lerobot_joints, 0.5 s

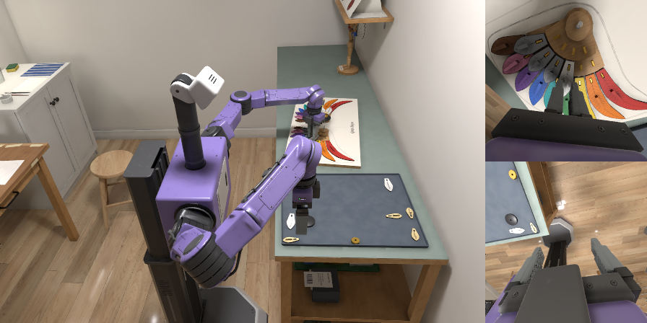R joints 152 51 65 112 -3 -125 100, 377 -196 1152, 0 0 -100, 0 -100 0, 94. L joints 112 81 65 72 61 106 9, 469 611 901, 0 0 -100, 78 -62 0, 16. Torso joints 689. Base. Camera 331 -945 1893, -11 80 -59, 99 9 -6
{"right_j1.pos": 152.0, "right_j2.pos": 50.9, "right_j3.pos": 64.7, "right_j4.pos": 111.6, "right_j5.pos": -2.8, "right_j6.pos": -125.3, "right_j7.pos": 100.0, "right_grip.pos": 100, "left_j1.pos": 111.9, "left_j2.pos": 80.6, "left_j3.pos": 65.0, "left_j4.pos": 72.1, "left_j5.pos": 60.7, "left_j6.pos": 106.3, "left_j7.pos": 8.6, "left_grip.pos": 17, "t1.pos": 689.3, "forward.pos": 0.0, "left.pos": 0.0, "turn_left.pos": 0.0}

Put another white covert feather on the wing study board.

{"right_j1.pos": 151.9, "right_j2.pos": 50.9, "right_j3.pos": 64.7, "right_j4.pos": 111.5, "right_j5.pos": -2.9, "right_j6.pos": -125.3, "right_j7.pos": 100.0, "right_grip.pos": 100, "left_j1.pos": 116.9, "left_j2.pos": 83.0, "left_j3.pos": 66.6, "left_j4.pos": 97.0, "left_j5.pos": 56.3, "left_j6.pos": 113.7, "left_j7.pos": 34.9, "left_grip.pos": 17, "t1.pos": 689.3, "forward.pos": 0.0, "left.pos": 0.0, "turn_left.pos": 0.0}
